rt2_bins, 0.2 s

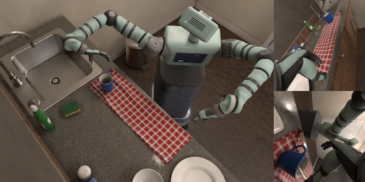R 260 -536 154, 61 43 -67, -58 82 0, 81, tips 13 -19 98, 18 98 99, 3 98 100. L 554 19 123, 0 -1 -100, -18 98 -1, 29, tips 13 -19 105, 18 -60 105, 4 -60 105. Camera 1025 -306 1159, -51 -1 -86, -5 100 2

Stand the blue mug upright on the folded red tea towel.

0 128 127 127 128 128 128 0 128 128 128 128 128 128 128 128 128 128 128 128 128 128 128 164 128 128 128 128 128 128 128 128 128
